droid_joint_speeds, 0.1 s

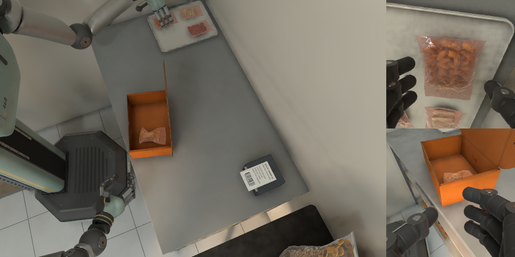R joints -23 53 16 115 -64 22 116, 399 -242 912, 29 85 -43, 95 -30 4, 30, tips 0 -24 144, 23 23 146, 0 23 146, -23 23 146. L joints 29 12 37 72 1 -91 -113, 589 560 803, 25 1 -97, -30 95 -6, 80, tips 0 50 145, 23 -49 146, 0 -49 147, -23 -48 147. Torso joints 747. Base. Camera 617 -489 1929, 4 37 -93, 99 -11 0

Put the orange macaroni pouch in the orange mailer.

[0.00, 0.00, 0.00, 0.00, 0.00, 0.00, 0.00, 0.76, 0.000, 0.000, 0.000, 0.000, 0.000, 0.000, 0.000, 0.000, 0.000, 0.000, 0.000, 0.000, -0.02, -0.01, 0.02, -0.12, -0.02, 0.13, 0.00, 0.37, 0.000, 0.000, 0.000, 0.000, 0.000, 0.000, 0.000, 0.000, 0.000, 0.000, 0.000, 0.000, 0.000, 0.000, 0.000, 0.00]
